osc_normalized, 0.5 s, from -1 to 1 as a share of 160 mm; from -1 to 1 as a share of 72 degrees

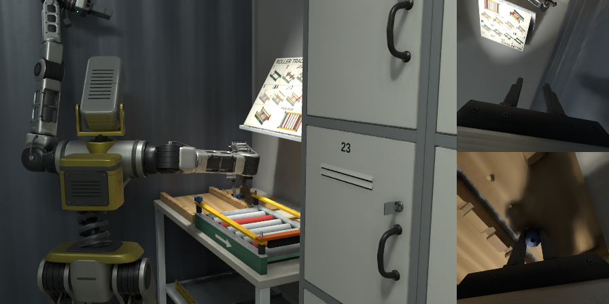R 490 -430 26, 0 0 -100, 17 -99 0, 27. L 313 44 757, 40 -87 -28, 88 45 -13, 41. Camera -1574 -544 551, 98 8 -16, 7 -100 -1

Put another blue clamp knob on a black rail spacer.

[-0.445, -0.080, 0.246, -0.102, -0.048, 0.142, 1.00, 0.000, 0.000, 0.000, 0.000, 0.000, 0.000, 0.26]
